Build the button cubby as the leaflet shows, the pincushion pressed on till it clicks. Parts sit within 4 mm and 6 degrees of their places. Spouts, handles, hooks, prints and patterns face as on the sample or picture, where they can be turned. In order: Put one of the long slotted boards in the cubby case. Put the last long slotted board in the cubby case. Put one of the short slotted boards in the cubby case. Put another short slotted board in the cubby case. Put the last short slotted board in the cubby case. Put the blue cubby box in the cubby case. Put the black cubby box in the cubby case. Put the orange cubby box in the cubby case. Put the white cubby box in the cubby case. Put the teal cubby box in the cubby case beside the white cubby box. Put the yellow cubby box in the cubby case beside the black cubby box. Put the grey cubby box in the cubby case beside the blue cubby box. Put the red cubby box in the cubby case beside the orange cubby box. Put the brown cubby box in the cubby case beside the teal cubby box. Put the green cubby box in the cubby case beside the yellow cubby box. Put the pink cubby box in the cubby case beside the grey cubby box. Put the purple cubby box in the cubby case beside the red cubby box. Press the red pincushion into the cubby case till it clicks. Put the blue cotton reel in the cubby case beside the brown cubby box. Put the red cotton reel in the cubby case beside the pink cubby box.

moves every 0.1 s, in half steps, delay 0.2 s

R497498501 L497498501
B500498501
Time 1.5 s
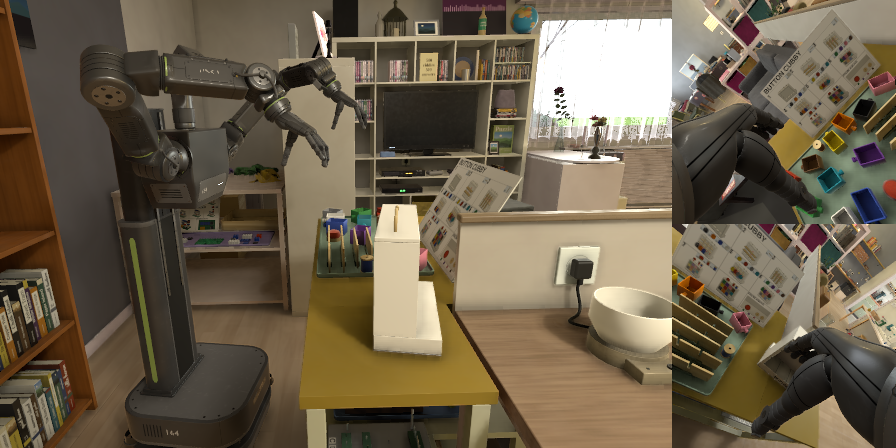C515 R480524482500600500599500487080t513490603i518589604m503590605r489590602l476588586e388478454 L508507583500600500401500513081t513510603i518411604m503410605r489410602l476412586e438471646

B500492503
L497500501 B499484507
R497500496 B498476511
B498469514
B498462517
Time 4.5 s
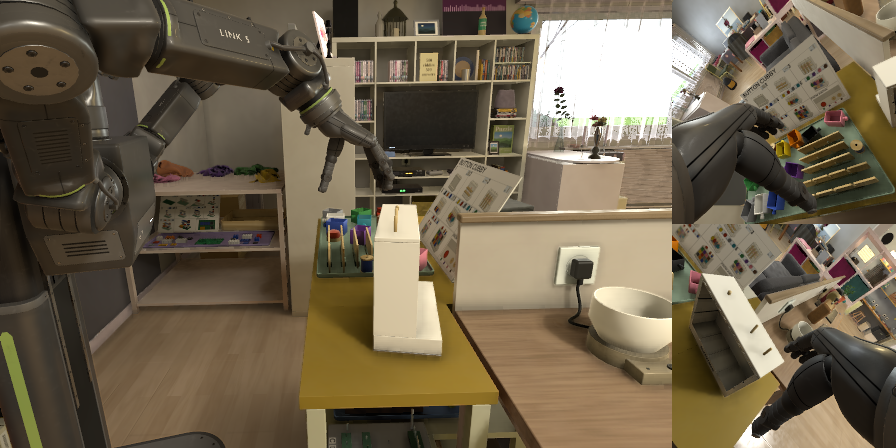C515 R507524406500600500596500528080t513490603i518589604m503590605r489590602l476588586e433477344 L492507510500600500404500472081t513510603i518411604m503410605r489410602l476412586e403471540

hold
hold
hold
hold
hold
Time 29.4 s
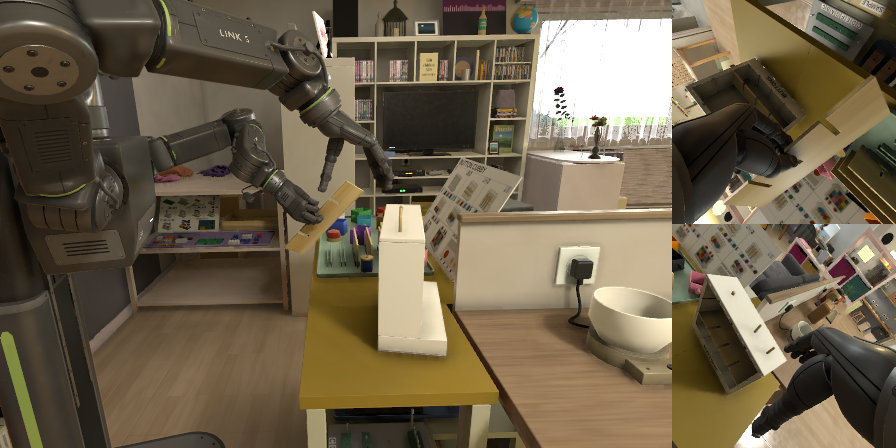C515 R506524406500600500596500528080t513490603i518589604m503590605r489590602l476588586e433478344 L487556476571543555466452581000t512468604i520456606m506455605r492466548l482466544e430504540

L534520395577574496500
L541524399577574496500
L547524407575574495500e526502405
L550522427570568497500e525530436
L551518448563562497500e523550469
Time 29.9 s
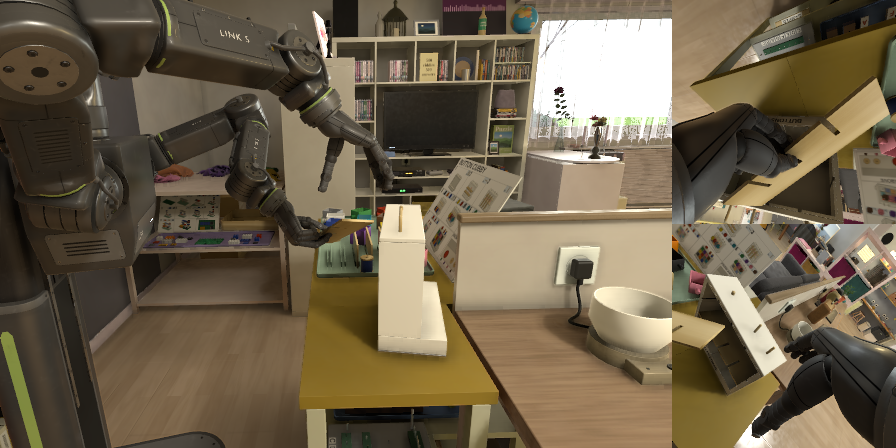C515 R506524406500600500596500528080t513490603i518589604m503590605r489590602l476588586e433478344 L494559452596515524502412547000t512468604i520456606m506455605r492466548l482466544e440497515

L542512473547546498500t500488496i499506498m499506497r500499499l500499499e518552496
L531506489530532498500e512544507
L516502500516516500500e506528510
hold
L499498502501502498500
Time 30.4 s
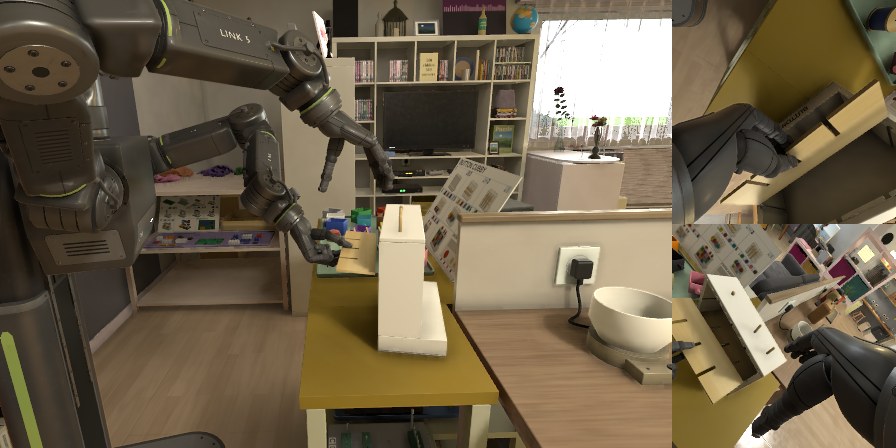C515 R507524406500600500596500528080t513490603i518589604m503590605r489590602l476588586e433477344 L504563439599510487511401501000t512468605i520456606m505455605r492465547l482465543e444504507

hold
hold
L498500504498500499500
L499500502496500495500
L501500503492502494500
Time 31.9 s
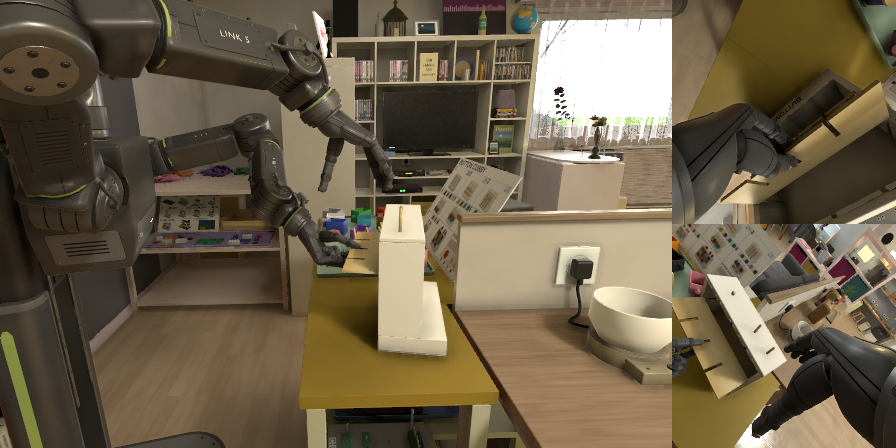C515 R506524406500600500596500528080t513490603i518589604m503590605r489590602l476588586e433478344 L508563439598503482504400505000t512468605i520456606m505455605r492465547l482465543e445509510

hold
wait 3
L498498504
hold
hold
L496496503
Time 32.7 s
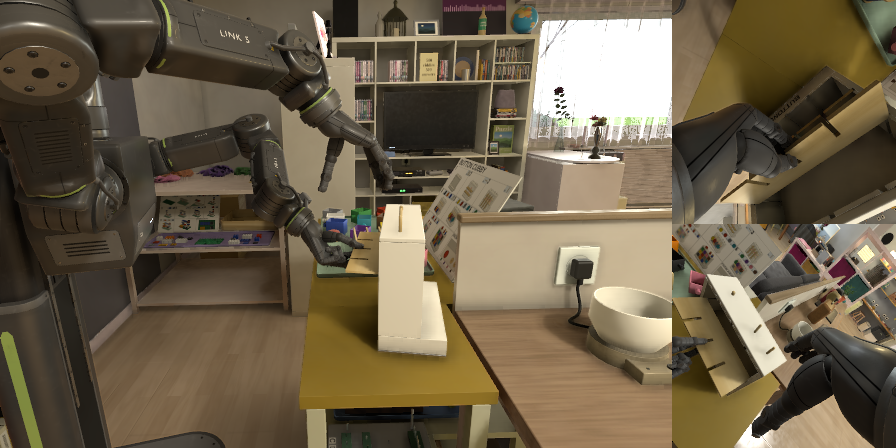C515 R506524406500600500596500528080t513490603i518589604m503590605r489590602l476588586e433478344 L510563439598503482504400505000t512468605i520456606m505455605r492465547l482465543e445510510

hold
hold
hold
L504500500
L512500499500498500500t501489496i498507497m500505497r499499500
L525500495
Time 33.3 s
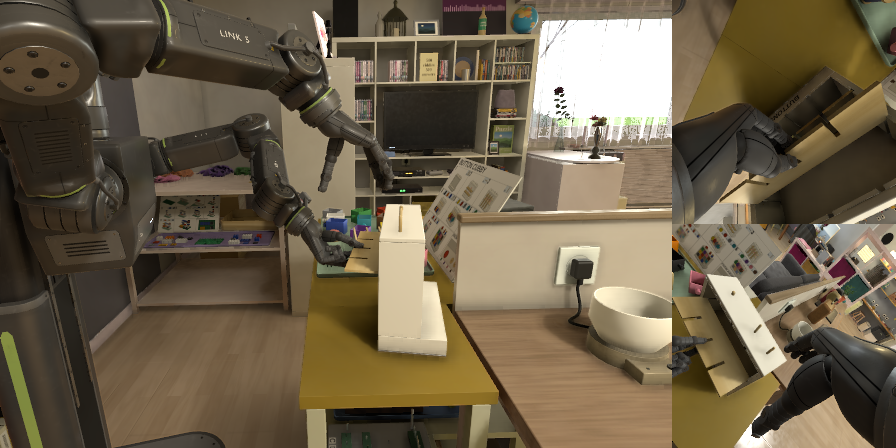C515 R506524406500600500596500528080t513490603i518589604m503590605r489590602l476588586e433478344 L510563439598503482504400505000t512468605i520456606m505455605r492465547l482465543e445509510

L537498495e507522488
L546498495e508534489
L546498495e509542487
L541498495499500497500e508538486
L534498496e506536489
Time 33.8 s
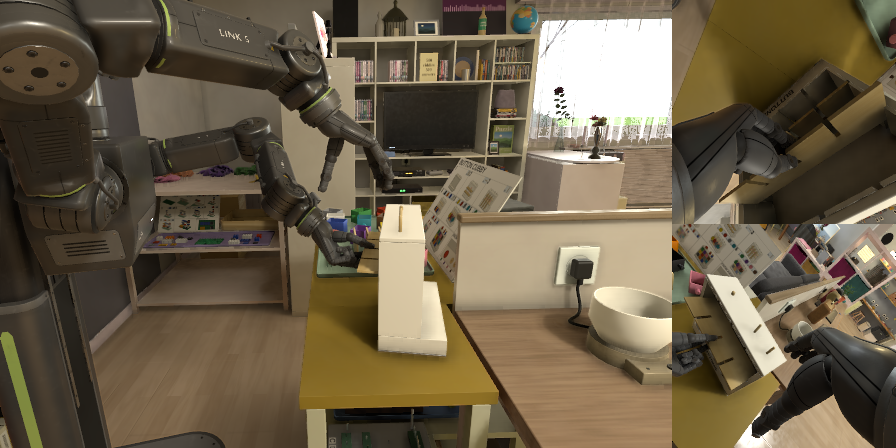C515 R506524406500600500596500528080t513490603i518589604m503590605r489590602l476588586e433478344 L516563438598503483504400505000t512468605i520457605m506455604r491464547l482465543e446513507

L523498499e505528491
L514498499500500500500e503524495
L506498501
hold
hold
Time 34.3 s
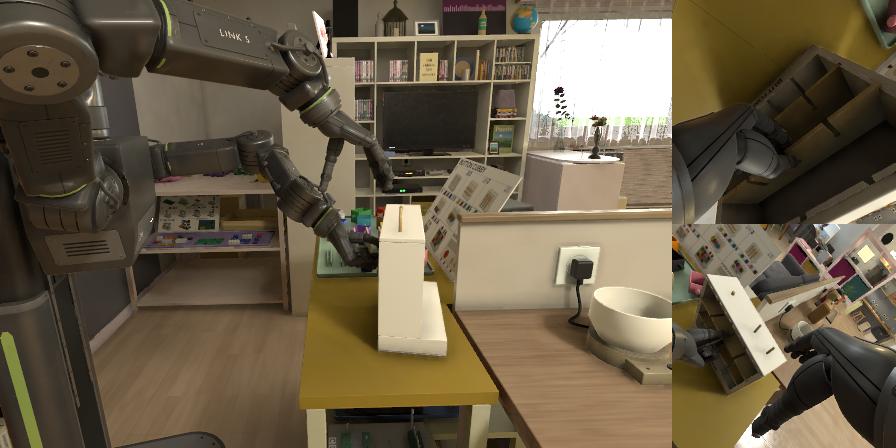C515 R506524406500600500596500528080t513490603i518589604m503590605r489590602l476588586e433478344 L524563437598502483503400505000t512468605i520457605m506455604r491464547l482465543e447519505

hold
Lt501494498i499503499m499502499
Lt499500500i500501500m500501500e501510498
Lt500501500i500499500m500499500
Lt500502500i500498500m501498500
Lt500502500i500497500m500497500
Lt500502500i500497500m500497500
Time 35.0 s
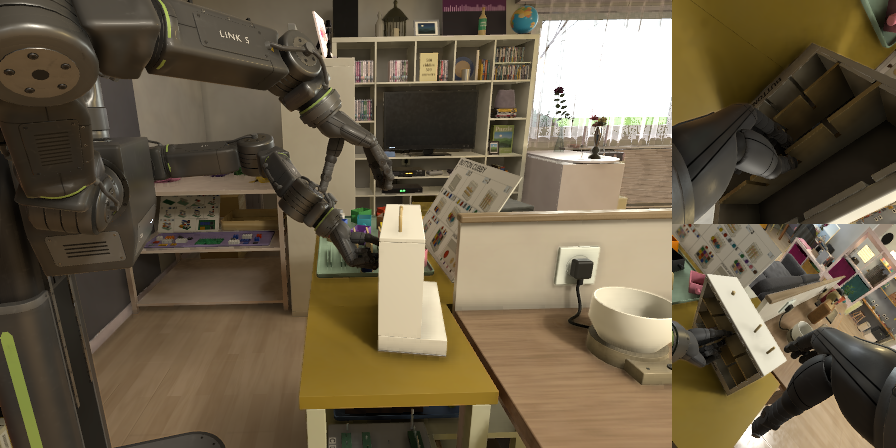C515 R506524406500600500596500528080t513490603i518589604m503590605r489590602l476588586e432478344 L524563437598503483503400505002t512470605i520456606m506454605r491464547l482465543e447521506

Lt501503500i500494500m500496500r500500501l500500502
Lr500502505l500501503
Lr500501504l501502505
Lm499498501
Lr500500502l500500503e501512503
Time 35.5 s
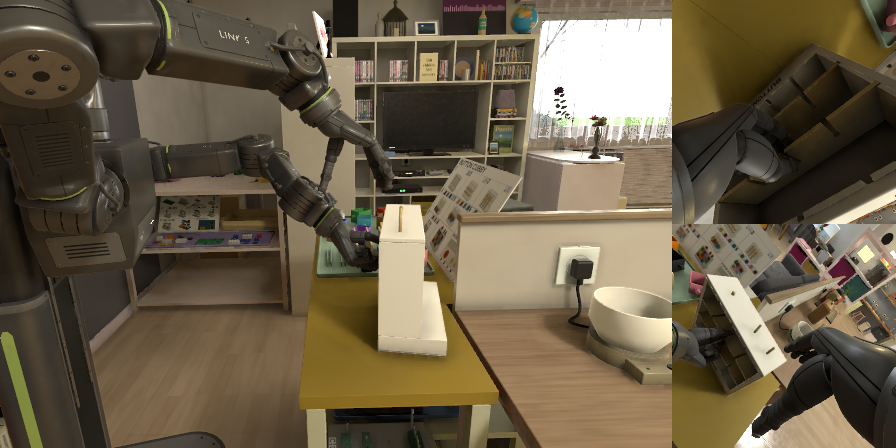C515 R506524406500600500596500528080t513490603i518589604m503590605r489590602l476588586e432478344 L524563437598503483503400505010t512473605i520450606m506450605r491465549l482465544e447521506

Ll500500501
L492498502r500500502l500500501
L482500504l500500501
L468500508497498501500r500500502
L453500516493494501500l501500501
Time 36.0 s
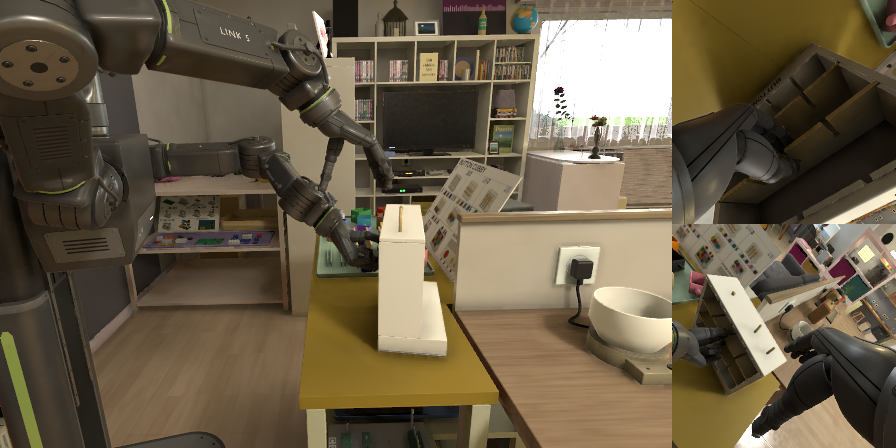C515 R506524406500600500596500528080t513490603i518589604m503590605r489590602l476588586e433477343 L524563437598503483503400505013t513473605i520448606m505448606r491466553l482467548e447522506

L450502530480484503500t500501500i499499500m500499500l501500501
L460504544465470506500r500500501
L479506561450456509500
L493508571437444512500r500501501
L500510580430438512500
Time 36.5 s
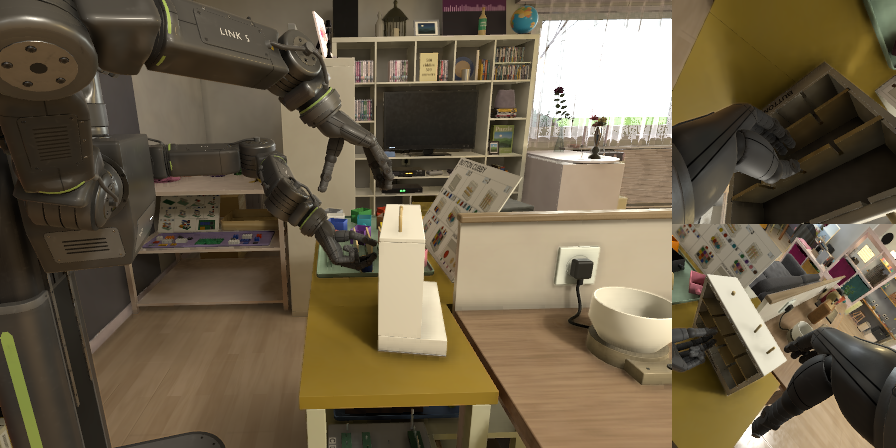C515 R506524406500600500596500528080t513490603i518589604m503590605r489590602l476588586e433477343 L516564442600503491504401516014t512474605i520448606m505448606r491466555l482467550e446524513

L504510582427436513500
L506510582427436513500
L507508583427436513500
L506508585428436511500
L506506585428436511500
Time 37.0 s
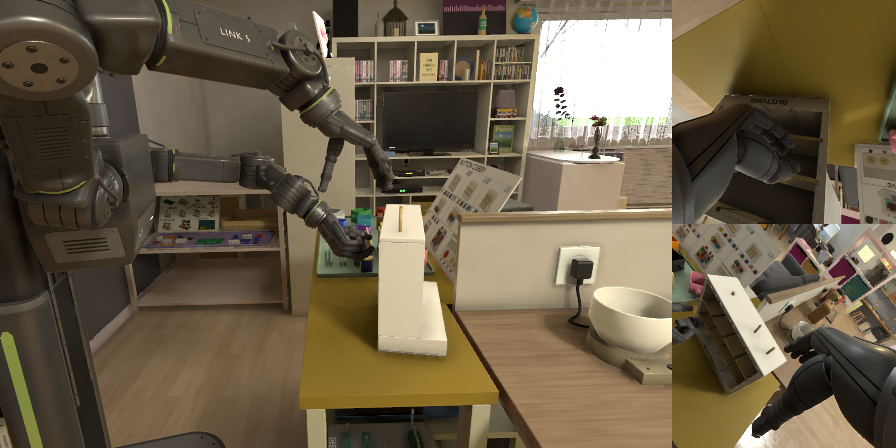C515 R506524406500600500596500528080t513490603i518589604m503590605r489590602l476588586e433477343 L516567460593520531495423563014t512474605i519447606m505447606r491467556l482467550e441535525

L508506586428436511500
L507506588427436513500
L509508589427438513500
L508508591427438513500
L509508593428436511500
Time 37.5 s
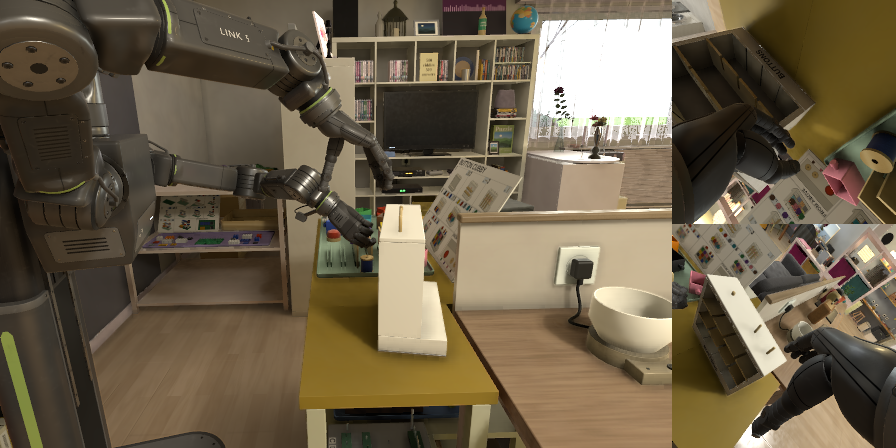C515 R506524406500600500596500528080t513490603i518589604m503590605r489590602l476588586e433477343 L517570481564557551459469586014t512474605i519447606m505447606r491467556l482467550e433547535

L507508592428436511500
L507508592427436513500
L508508595427436513500
L508508595427436513500
L505510596428436511500
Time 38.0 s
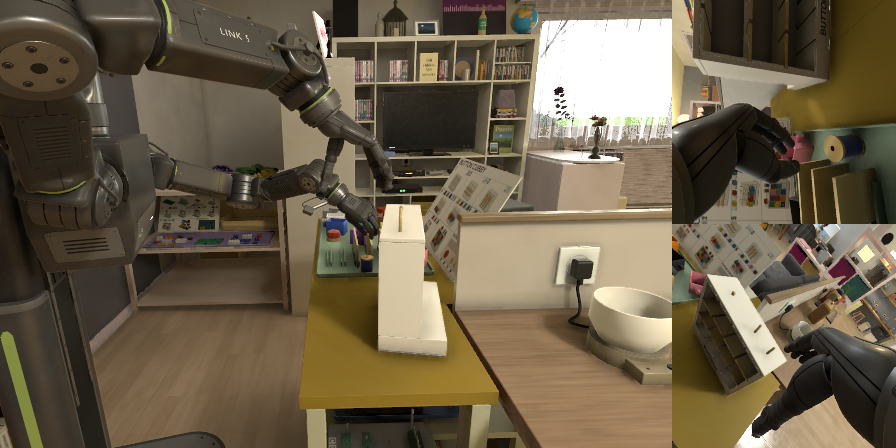C515 R506524406500600500596500528080t513490603i518589604m503590605r489590602l476588586e433477343 L519573499537585537426503567014t512474605i519447606m505447606r491467556l482467550e427552541

L504512593430438512500
L505512591433440511500
L503510579442448510500
L502508560455460508500
L500504538473476504500
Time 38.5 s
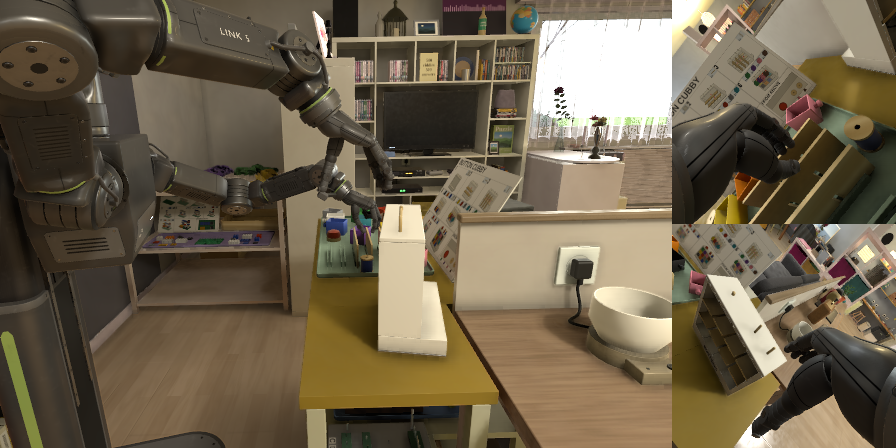C515 R506524406500600500596500528080t513490603i518589604m503590605r489590602l476588586e433477343 L520576518518598498403518517014t512474605i519447606m505447606r491467556l482467550e421557544

L499502518487488502500
hold
hold
hold
hold
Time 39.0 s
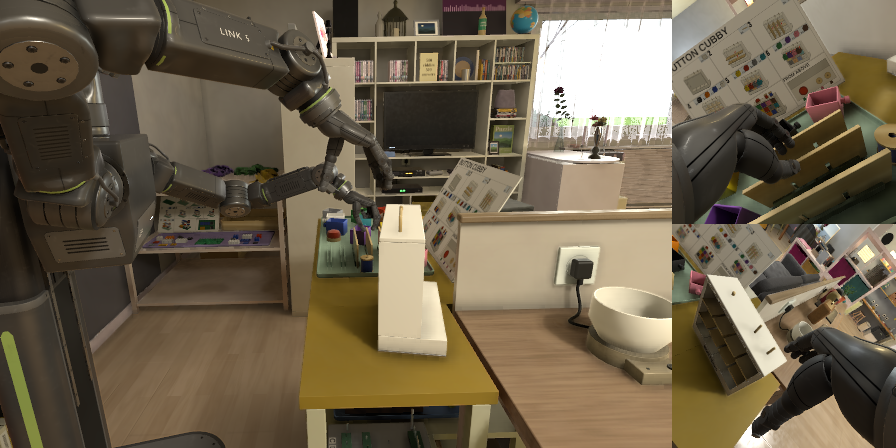C515 R506524406500600500596500528080t513490603i518589604m503590605r489590602l476588586e433477343 L521577526516597480401515494014t512474605i519447606m505447606r491467556l482467550e419558545

hold
L498498499
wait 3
Ri501500500r500493501l500499501
Rm501500500r500468497l501483506
Ri502500500m502500500r501447476l505456499
Rr502453458l506447476
Rr502475460l504463460
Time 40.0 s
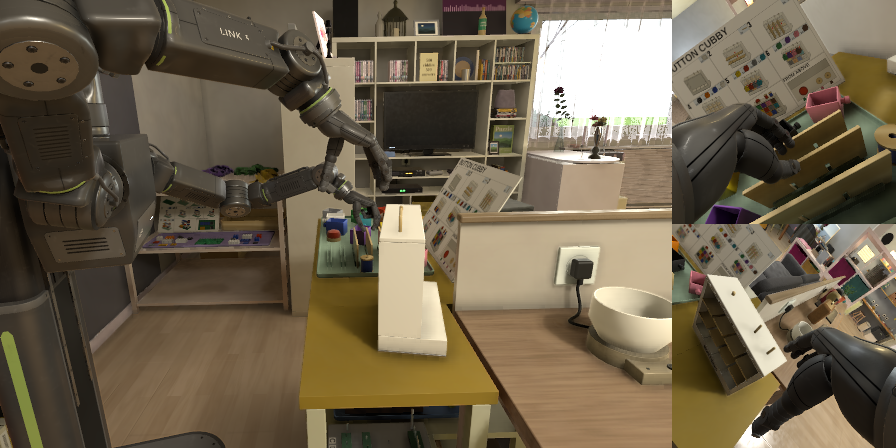C515 R506524406500600500596500528080t513490603i519589604m504590605r489571602l477579590e433477343 L521577526516597480401515494014t512474605i519447606m505447606r491467556l482467550e419558545

Rr500495476l501486465
Rr500499493
Rr500500495l501500496
R498498499r501500498l501500498
R498496492500502500500
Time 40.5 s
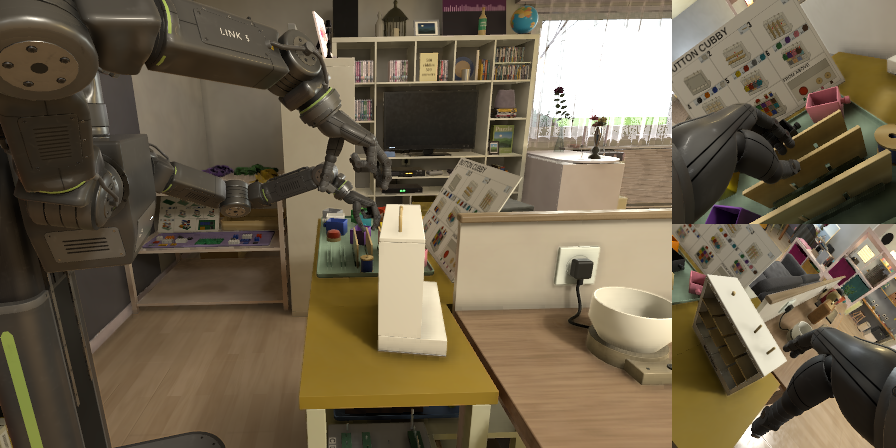C515 R506524406500600500596500528080t513489603i520589604m505590605r491533559l482532551e433477343 L521577526516597480401515494014t512474605i519447606m505447606r491467556l482467550e419558545

R498494483503506499500r500500499
R499492468504510497500e485506485 L496498498
R500490454506512497500e477508479
R500488441508516498500e469510474
R497490430511520497500e463518467
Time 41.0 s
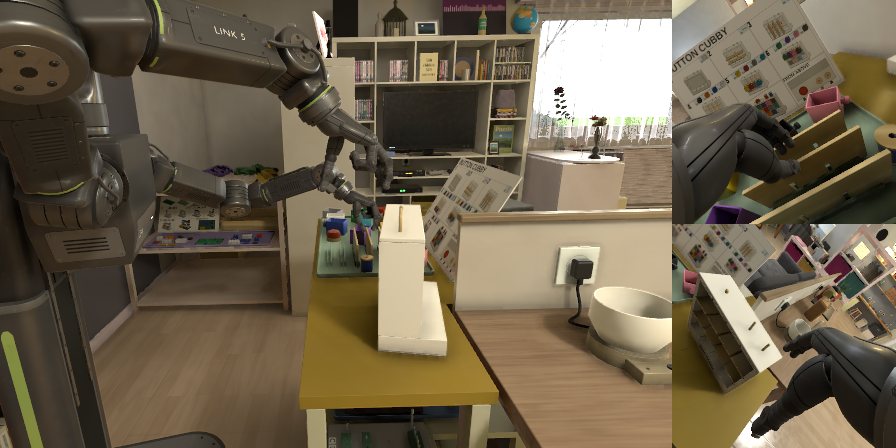C515 R507522401501600502597499523080t513489603i520589604m505590605r492534556l482532550e430478341 L521577526516597480401515494014t512474605i519447606m505447606r491467556l482467550e419558545

R494492422513524498500e459526462
R492498418514524499500e457536457
R488504416519524499500e458546455
R487512418522524501500e458554455
R485520426526524503500
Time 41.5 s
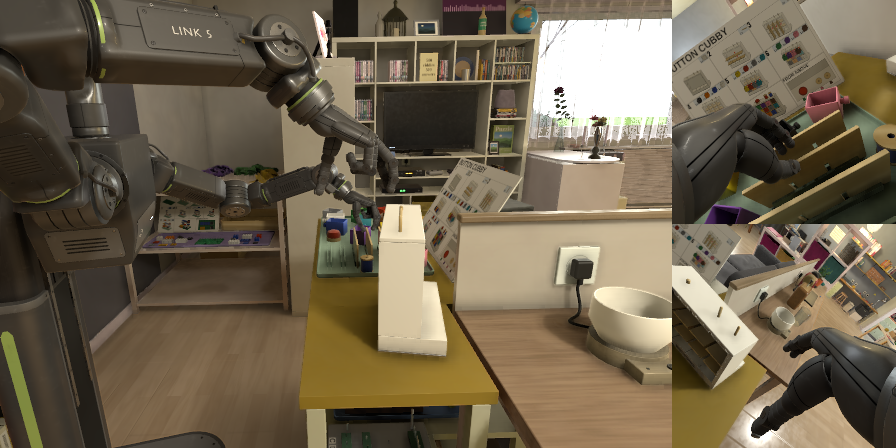C515 R506521387504599511600496508080t513489603i520589604m505590605r492534556l482532550e423483334 L521577526516597480401515494014t512474605i519447606m505447606r491467556l482467550e419558545

R487530441528520504500
R488538459529516504500e481580463
R490544481530510507500e495586468
R493548505530504507500e511590476
R497548530528498508500e526590485 L499500502
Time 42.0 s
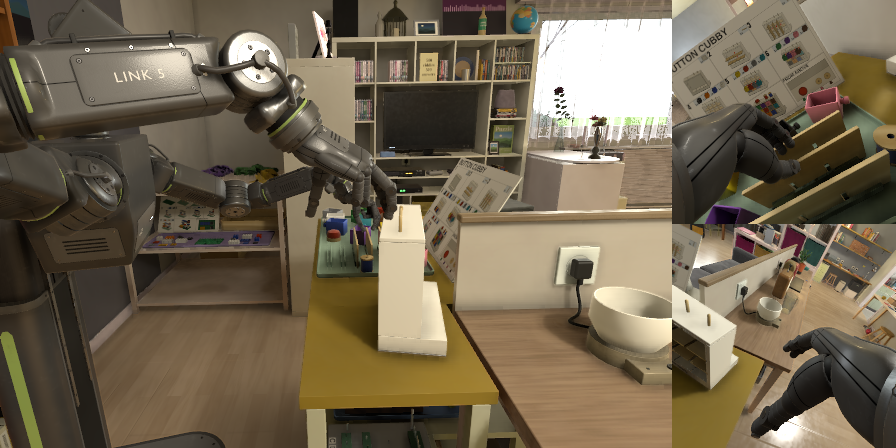C515 R504527373505595532600498491080t513489603i520589604m505590605r492534556l482532550e414498324 L521577526516597480401515494014t512474605i519447606m505447606r491467556l482467550e419558545

R499544556526492507500e542590493
R501536578521486507500e557578503
R503526597517482507500e569562515
R500514609511478506500e578546524
R496504618505474503500e581526530 Le503496499
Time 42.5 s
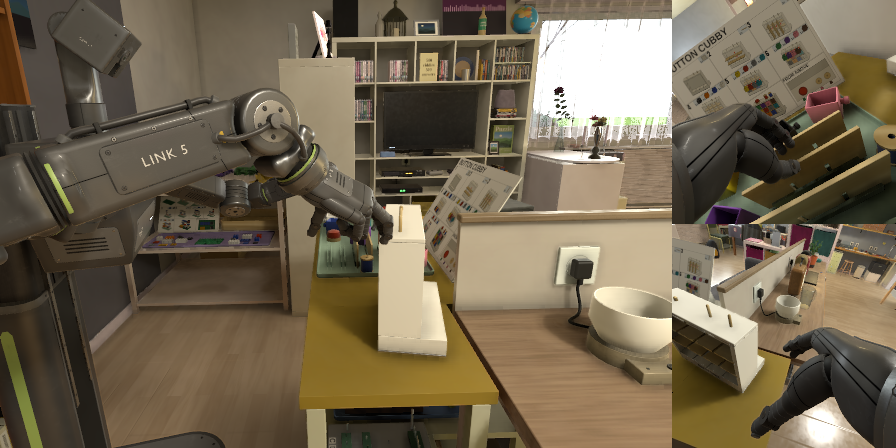C515 R504537386497586552600505498080t513489603i520589604m505590605r492534556l482532550e422519321 L521577526516597480401515494014t512474605i519447606m505447606r491467556l482467550e419558545

R490496620498474499500e580506536 Le503496499
R485488617491472495500e579484543 Le504498500
R482482609485474494500e576466548
R482480593480478491500e564450546
R481478578476482489500e552438544
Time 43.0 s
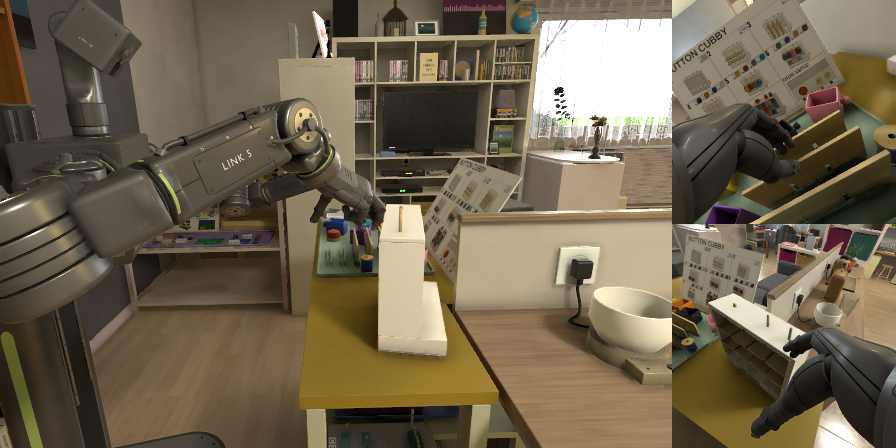C515 R502537411486587548598506517080t513489603i520589604m505590605r492534556l482532550e440520329 L521577526516597480401515494014t512474605i519447606m505447606r491467556l482467550e419558545

R481478560474486486500e538426543
R484476543472490485500e525422538
R489476528470494484500e514418537
R492476514470498484500e504420534
R496476503470502484500e496424529
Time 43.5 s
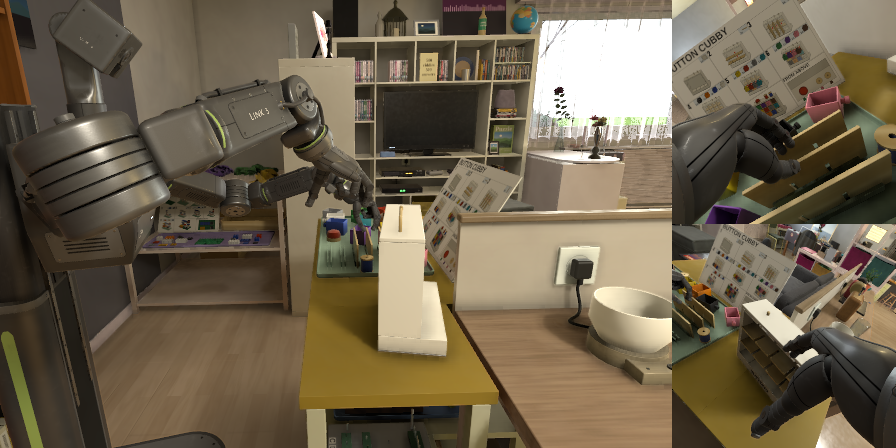C515 R500533423490595530596502526080t513489603i520589604m505590605r492534556l482532550e447508336 L521577526516597480401515494014t512474605i519447606m505447606r491467556l482467550e419558545

R499476493473506483500e489430526
R500476487476506485500e483436523
R502478483480508487500e482444517
R501478482483508489500e481454515
R501482482485506490500e484464512
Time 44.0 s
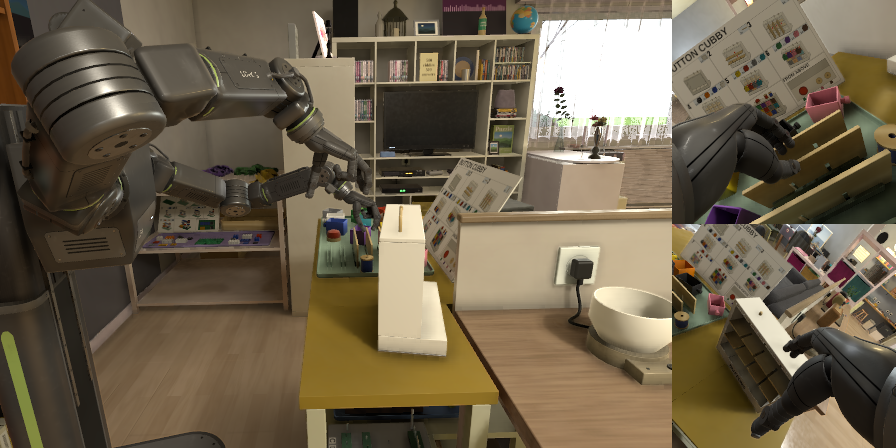C515 R500529422502599510597496524080t513489603i520589604m505590605r492534556l482532550e446492342 L521577526516597480401515494014t512474605i519447606m505447606r491467556l482467550e419558545

R500486487489504492500e486472509
R500490491492504494500e492482507
R500494496e497490505
Re500496504
R498498499500500500500
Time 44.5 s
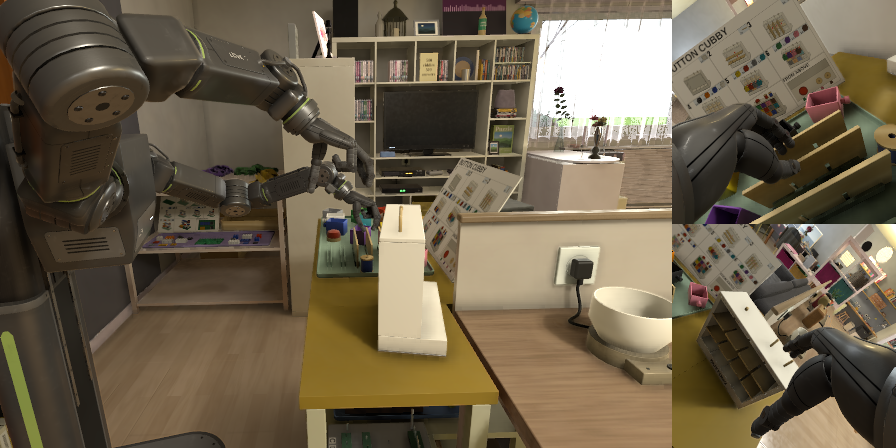C515 R501526419508600500597492521080t513489603i520589604m505590605r492534556l482532550e442484344 L521577526516597480401515494014t512474605i519447606m505447606r491467556l482467550e419558545

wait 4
R496498500
hold
hold
hold
L498506499
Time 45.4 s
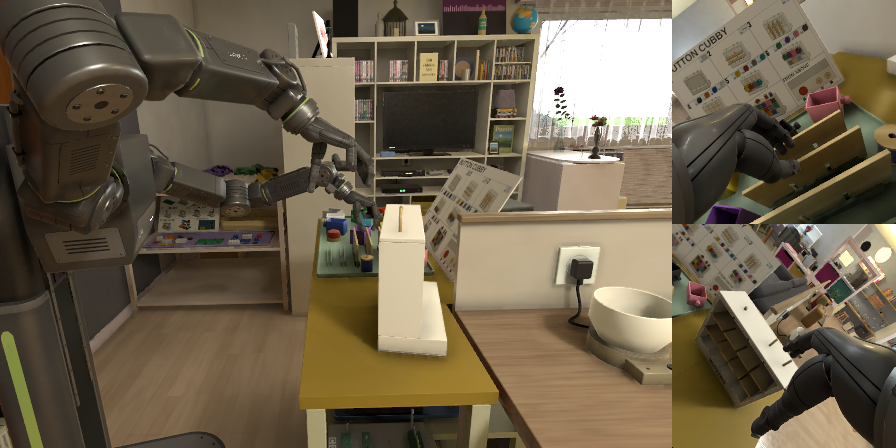C515 R501525418509600500597492521080t513489603i520589604m505590605r492534556l482532550e442484344 L521577526516597480401515494014t512474605i519447606m505447606r491467556l482467550e419558545

L499516497
L499528497
L499536497
L498534499
L496526498t500496500i500504500m500504500
L496514498t500494500i500506500m500506500
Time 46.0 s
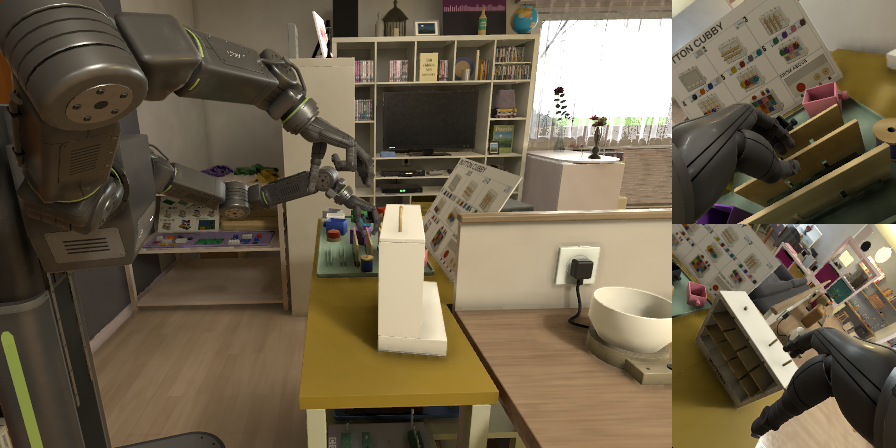C515 R501525418509600500597492521080t513489603i520589604m505590605r492534556l482532550e442484344 L521581526516597480401515494014t512474605i519447606m505447606r491467556l482467550e419560544

Li500506500
Lt500494499i500507499m500506499
Lt500495499i500506499m500506499
Lt500497499i500502499m500502499
Lt501492497i499503498m500502498r500500499l500500499
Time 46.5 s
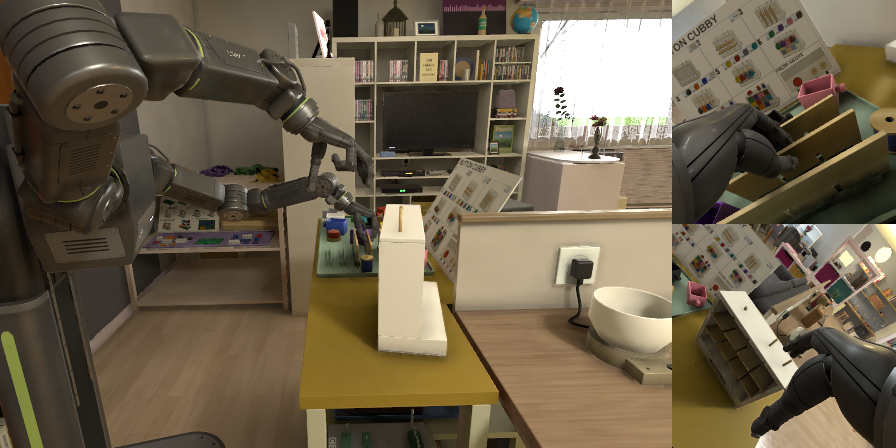C515 R501525418509600500597492521080t513489603i520589604m505590605r492534556l482532550e442484344 L521585525516597480401515494003t512469605i520453606m505453606r491467556l482467550e418561544

Lt502487495i499504498m500504497r500500497l500500498
Lt502487495i499506498
Ll501500498
L498496499t501489496m499506497r500500498l501500498
L498486499r500500498
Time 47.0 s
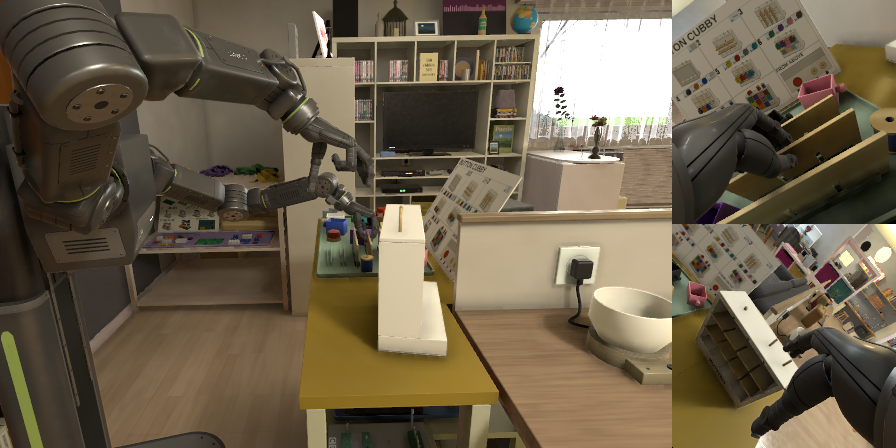C515 R501525418509600500597492521080t513489603i520589604m505590605r492534556l482532550e442484344 L521585525516597480401515494001t513467604i520454605m506454605r491467554l482467548e418561544

L498470499r500500498l500500498
L497442501
L498420499501500498500r500500498l500500498
L496408491503504495500
L492408477506508492500
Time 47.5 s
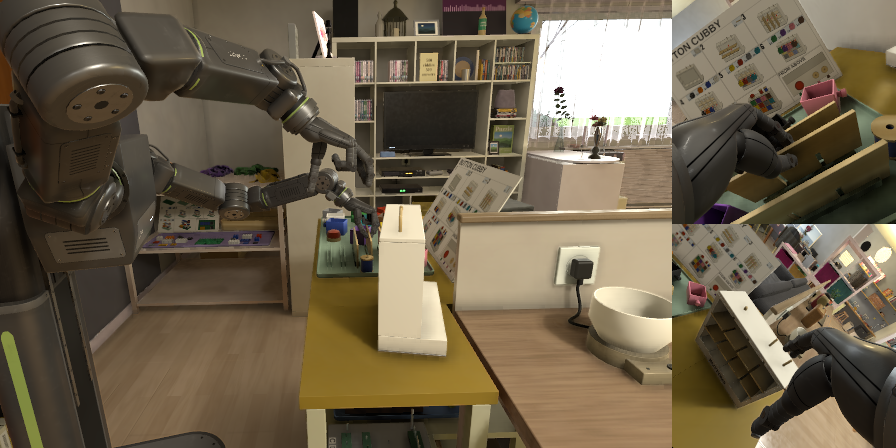C515 R501525418509600500597492521080t513489603i520589604m505590605r492534556l482532550e442484344 L521581525516597480401515494000t513467604i520454606m505454605r492467551l482467546e419560544

L485420449516518483500r500499498l500499498
L477436420525528475500
L471452394532536465500
L468462378535542460500
L464472372538544459500
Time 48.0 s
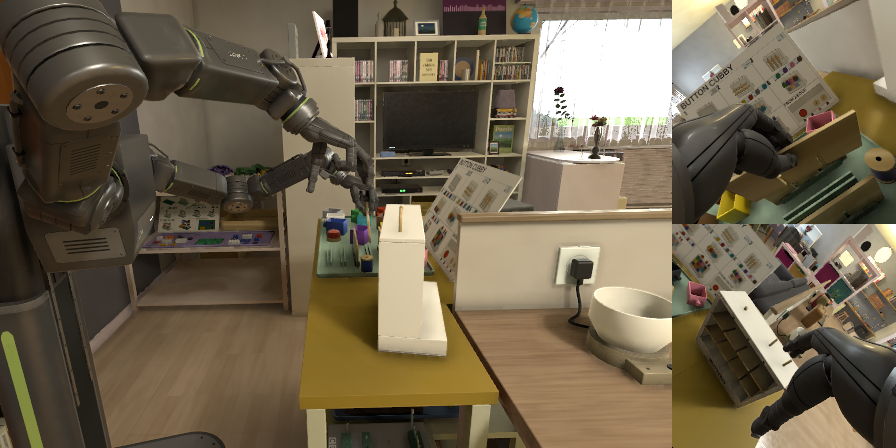C515 R501525418508600500597492521080t513489603i520589604m505590605r492534556l482532550e442484344 L519563518523596487403524505000t513467604i520454606m505454605r492466548l482466543e420555546

L464478369539544457500r500499499l500499500
R497498501 L465484370539546457500
L465490370539546457500
L465494370541546458500
L465500370541546458500
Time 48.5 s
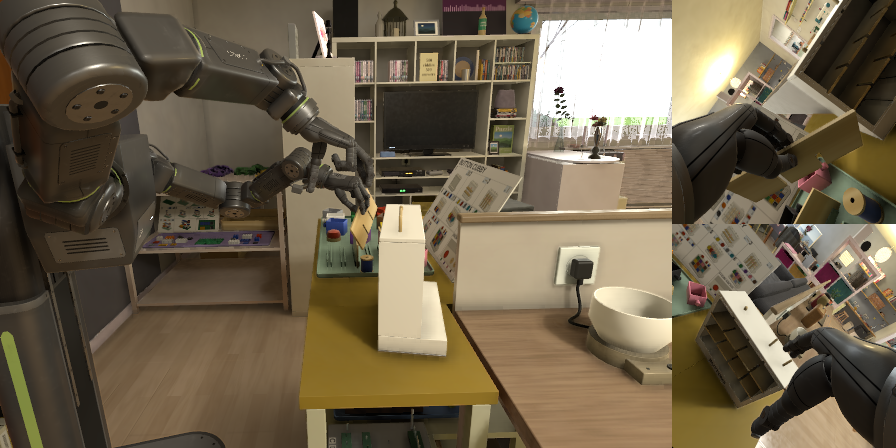C515 R501525418508600500597492521080t513489603i520589604m505590605r492534556l482532550e442484344 L513556491551586502423545544000t513467604i520454606m505454605r492465547l482465543e420559544

L464504372540546456500t502489496i498507497m500505498r500499500
L463510374540546456500
L465516375539546457500e522502467
L467520376539544457500e528496465
L469526376539544457500e530494462
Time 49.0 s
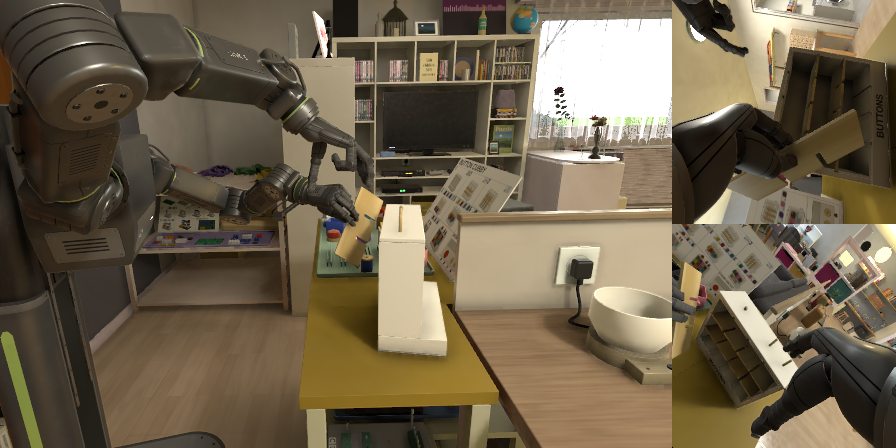C515 R501525418509600500597492521080t513489603i520589604m505590605r492534556l482532550e442484344 L506555462578563503461545580000t513467604i520455605m506454605r492465547l482465543e423563537

L470532379541544458500e532492458
L476538392539542462500
L486540408535540464500
L500544436530534469500
L514546465525528475500
